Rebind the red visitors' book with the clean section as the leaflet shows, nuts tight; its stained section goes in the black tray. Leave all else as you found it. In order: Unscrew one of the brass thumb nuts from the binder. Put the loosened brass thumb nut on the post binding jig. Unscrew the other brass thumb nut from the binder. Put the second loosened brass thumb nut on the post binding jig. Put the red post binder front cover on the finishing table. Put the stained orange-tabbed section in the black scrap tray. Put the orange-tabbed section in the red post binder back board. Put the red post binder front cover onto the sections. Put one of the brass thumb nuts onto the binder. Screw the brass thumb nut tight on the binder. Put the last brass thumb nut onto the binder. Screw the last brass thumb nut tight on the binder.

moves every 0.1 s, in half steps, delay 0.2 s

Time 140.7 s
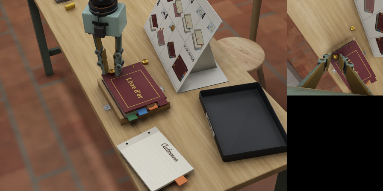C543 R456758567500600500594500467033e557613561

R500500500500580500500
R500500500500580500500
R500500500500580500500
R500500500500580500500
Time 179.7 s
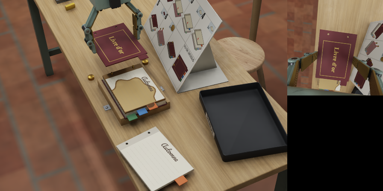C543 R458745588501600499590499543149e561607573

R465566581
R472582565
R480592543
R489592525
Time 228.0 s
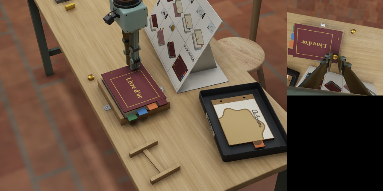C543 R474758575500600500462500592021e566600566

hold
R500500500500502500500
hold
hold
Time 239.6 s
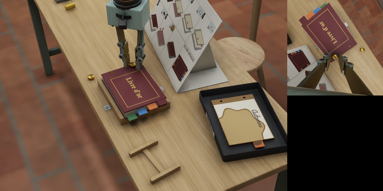C543 R474758575500600500403500526032e566600566

R500500500500420500500
R500500500500420500500
R500500500500420500500
R500500500500420500500
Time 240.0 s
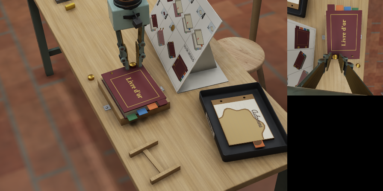C543 R474758575500600500407500464032e566600566

R500500500500420500500
R500500500500420500500
R500500500502420500500
R500500500502418500500
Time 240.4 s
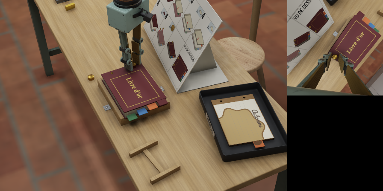C543 R474758575500600500439500421032e566600566

R500500500500418500500
R500500500500420500500
R500500500500420500500
R500500500500420500500
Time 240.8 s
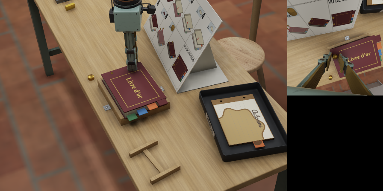C543 R474758575500600500497500400032e566600566

R500500500500420500500
R500500500500420500500
R500500500500420500500
R500500500500420500500
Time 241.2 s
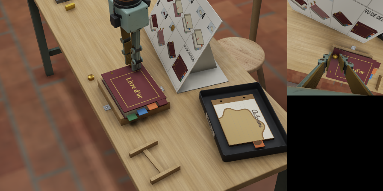C543 R474758575500600500562500422032e566600566

R500500500500420500500
R500500500500418500500
R500500500500418500500
R500500500500420500500
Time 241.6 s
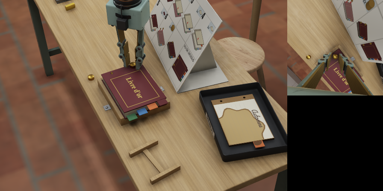C543 R474758575500600500596500473032e566600566

R500500500500420500500
R500500500500420500500
R500500500500420500500
R500500500500420500500
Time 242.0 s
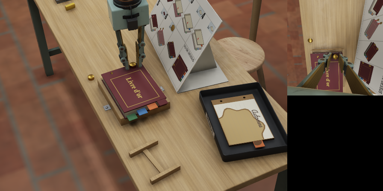C543 R474758575500600500594500534032e566600566

R500500500500420500500
R500500500500420500500
R500500500500424500500
R500500500500454500500
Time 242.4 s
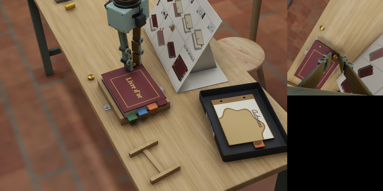C543 R474758575500600500556500583032e566600566

R500500500500486500500
hold
hold
R500500500500500500477
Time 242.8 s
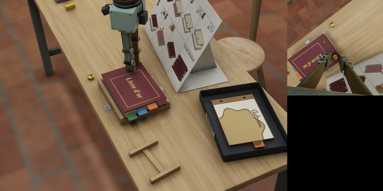C543 R474758575500600500531500595032e565600566

hold
hold
hold
hold
hold
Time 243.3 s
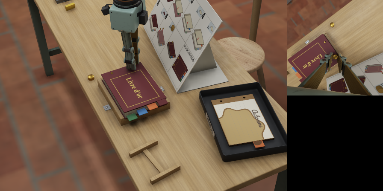C543 R474758575500600500530500595022e565600566

R500500500500520500500
R500500500500552500500
R500500500500574500500
R500500500500580500500
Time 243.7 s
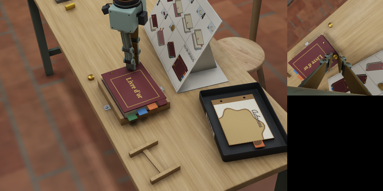C543 R474758575500600500541500591021e565600566

R500500500500580500500
R500500500500582500500
R500500500500582500500
R500500500500580500500
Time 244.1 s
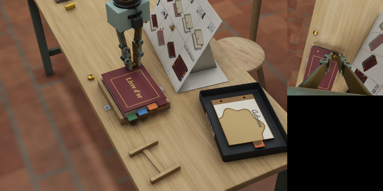C543 R474758575500600500586500550021e565600566

R500500500500580500500
R500500500500580500500
R500500500500580500500
R500500500500580500500
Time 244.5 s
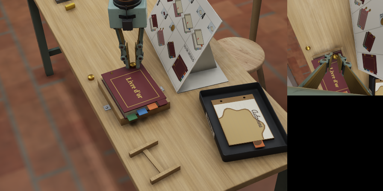C543 R474758575500600500600500490021e566600566

R500500500500582500500
R500500500500582500500
R500500500500580500500
R500500500500580500500
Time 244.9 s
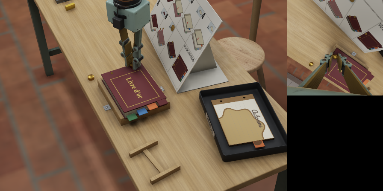C543 R474758575500600500580500440021e566600566

R500500500500580500500
R500500500500580500500
R500500500500582500500
R500500500500582500500
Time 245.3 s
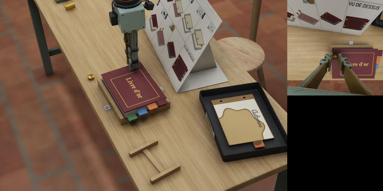C543 R474758575500600500522500403021e566600566

R500500500500580500500
R500500500500580500500
R500500500500580500500
R500500500500580500500
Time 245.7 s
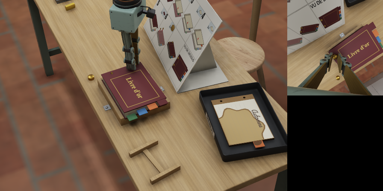C543 R474758575500600500461500408021e566600566

R500500500500582500500
R500500500500582500500
R500500500500580500500
R500500500500580500500
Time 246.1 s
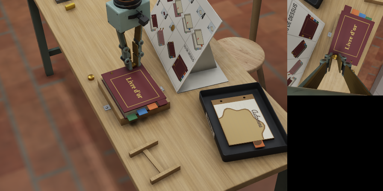C543 R474758575500600500419500442021e566600566

R500500500500580500500
R500500500500580500500
R500500500500582500500
R500500500500582500500
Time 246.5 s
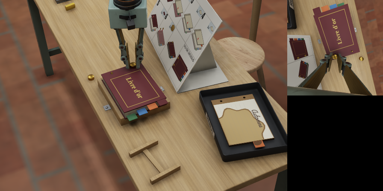C543 R474758575500600500400500508021e566600566

R500500500500580500500
R500500500500580500500
R500500500500580500500
R500500500500580500500
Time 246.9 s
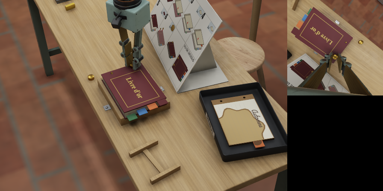C543 R474759575500600500424500565021e566600566

R500500500500580500500
R500500500500576500500
R500500500500546500500
R500500500500514500500
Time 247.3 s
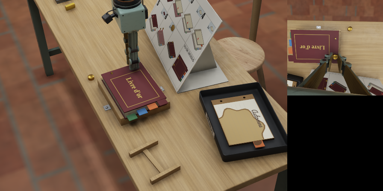C543 R474759575500600500469500595021e565600566

hold
hold
R500500500500500500510
hold
hold
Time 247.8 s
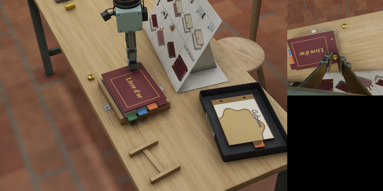C543 R474759575500600500489500599021e565600566

hold
R500500500500482500500
R500500500500450500500
R500500500500428500500
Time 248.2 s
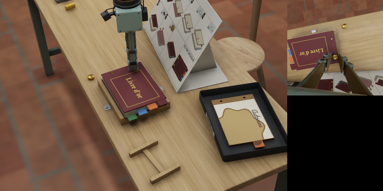C543 R474759575500600500489500599032e565600566

R500500500500420500500
R500500500500420500500
R500500500500420500500
R500500500500420500500
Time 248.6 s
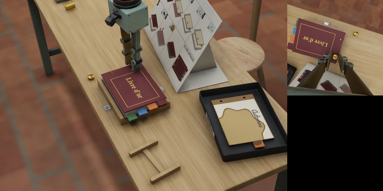C543 R474759575500600500438500578032e565600566

R500500500500422500500
R500500500500422500500
R500500500500422500500
R500500500500422500500
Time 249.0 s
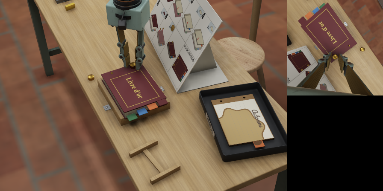C543 R474759575500600500404500528032e566600566

R500500500500420500500
R500500500500420500500
R500500500500422500500
R502500500500422500500
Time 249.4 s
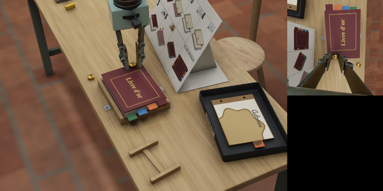C543 R474758575500600500405500467032e566600566

R502500500500420500500
R500500500500420500500
R500500500500422500500
R500502500502422500500
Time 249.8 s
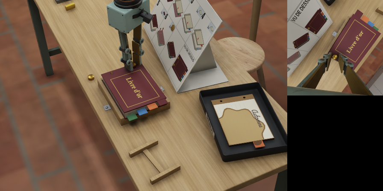C543 R474758575499600500435500424032e566600566

R500500500502422500500
R500500500500422498500
R500500500500420500500
R498500500500420500500
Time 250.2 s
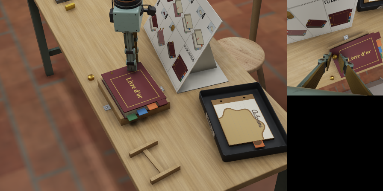C543 R474759575500600500498500400032e566600566

R500500500500422500500
R500500500500422500500
R500500500500422500500
R500500500500420500500
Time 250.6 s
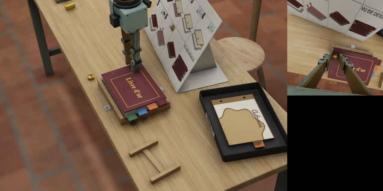C543 R474759575500600500556500417032e566600566

R500502500500420500500
R500500500500422500500
R500498500500422500500
R500500500500422500500
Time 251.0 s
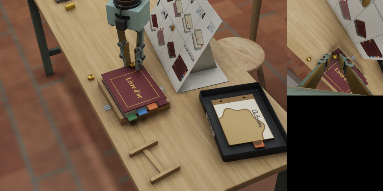C543 R474759575500600500594500465032e565600566

R500500500500422500500
R500500500500428500500
R500500500500458500500
hold
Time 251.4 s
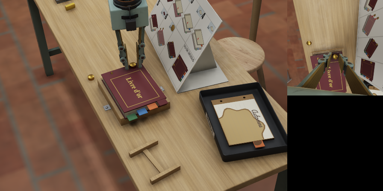C543 R474759575500600500597500524032e565600566

R500500500500500500500
hold
R500500500500500500478
hold
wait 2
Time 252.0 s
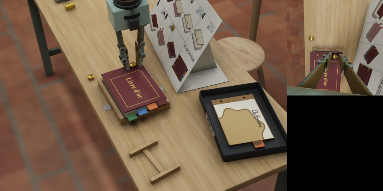C543 R474759575500600500594500535032e565600566

hold
hold
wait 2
R500500500500534500500
R500500500500570500500
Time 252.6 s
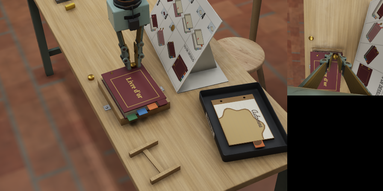C543 R474759575500600500594500535022e565600566

R500500500500580500500
R500500500500580500500
R500500500500580500500
R500500500500580500500
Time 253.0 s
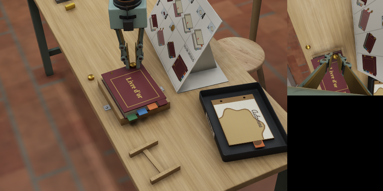C543 R474759575500600500600500494022e565600566

R500500500500580500500
R500500500500580500500
R500500500500578500500
R500500500500578500500
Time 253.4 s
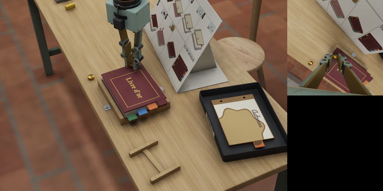C543 R474759575500600500578500437022e565600566

R500500500500576500500
R500500500500568500500
R502500500500558500500
R502500500500550500500
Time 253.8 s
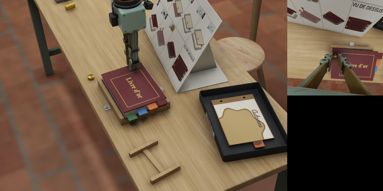C543 R474759575500600500529500404022e565600566

R500500500500542500500
R500500500500536500500
R500500500500530500500
R500500500500522500500
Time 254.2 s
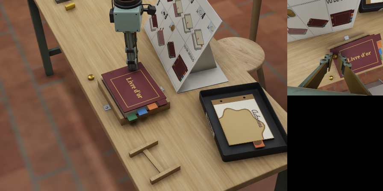C543 R474759575500600500494500400021e566600566

R500500500500516500500
R500500500500510500500
hold
hold
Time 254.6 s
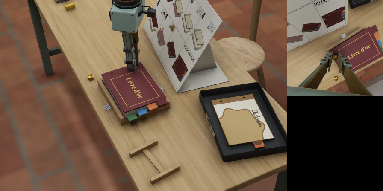C543 R474759575500600500474500403022e566600566

R500500500500506500500
R500500500500514500500
R500500500500522500500
R500500500500526500500
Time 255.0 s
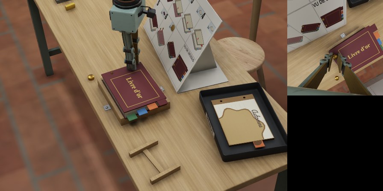C543 R474759575500600500472500404022e566600566

R500500500500524500500
R500500500500520500500
hold
hold
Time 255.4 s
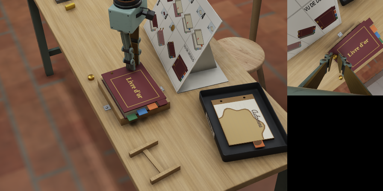C543 R474759575500600500458500409022e566600566

R500500500500502500520
hold
hold
hold
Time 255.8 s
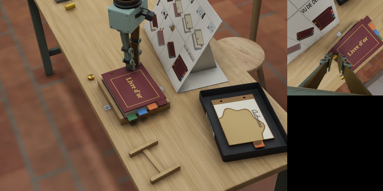C543 R474759575500600500453500412022e566600566

hold
hold
R500496500
R500480500
R498464500500498500500
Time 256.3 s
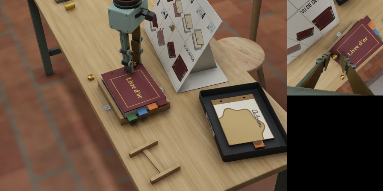C543 R474759575500600500452500412042e566600566

R491450506500486500500
R482448514500472500500
R474456522500456498500
R466472525500444498500
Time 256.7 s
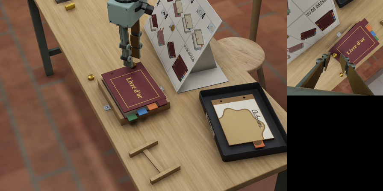C543 R474753575500600500454500411042e568597566

R459484529500438498500
R461488528500436500500
R461492526500434502500
R459498521500434502500
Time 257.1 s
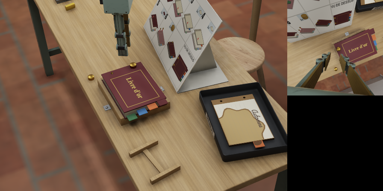C543 R466744581500600500494500400042e566599569

R458502515500436502500
R459510508500436502500
R458516503500436502500
R456522497500436502500
